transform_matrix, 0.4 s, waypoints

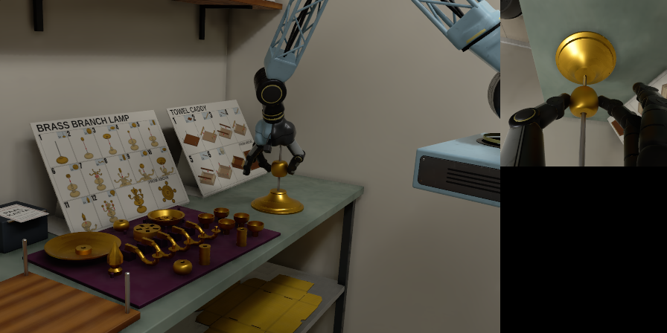R 698 2 124, 18 -43 -88, 92 40 -1, 44, tips 0 -34 175, 30 95 176, 0 33 178, -30 95 176. Camera -275 1194 476, 66 -72 -23, -73 -68 5
matrix: -0.356 0.918 0.175 0.698 0.809 0.397 -0.434 0.002 -0.468 -0.013 -0.884 0.124; gripper: 0.044; thumb: 0.000 -0.034 0.175; index: 0.030 0.095 0.176; middle: 0.000 0.033 0.178; ring: -0.030 0.095 0.176

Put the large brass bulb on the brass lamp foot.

matrix: -0.355 0.917 0.179 0.697 0.808 0.398 -0.435 0.002 -0.470 -0.010 -0.882 0.080; gripper: 0.029; thumb: 0.000 -0.012 0.168; middle: 0.000 -0.002 0.165
